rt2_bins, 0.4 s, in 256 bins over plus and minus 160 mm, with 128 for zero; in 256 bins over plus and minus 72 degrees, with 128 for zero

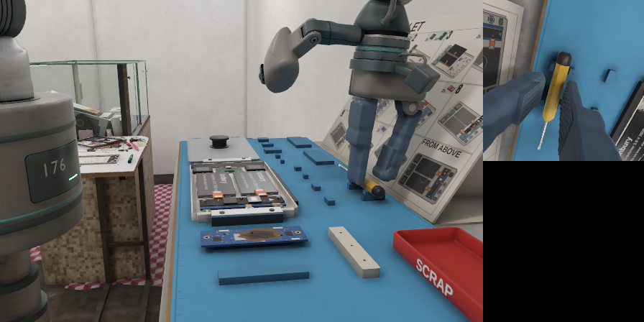R 718 -112 49, -8 -3 -100, -93 -35 8, 22. Base. Camera 675 -642 203, -21 94 -26, 98 22 0

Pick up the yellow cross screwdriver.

0 129 128 116 128 128 128 211 128 128 128
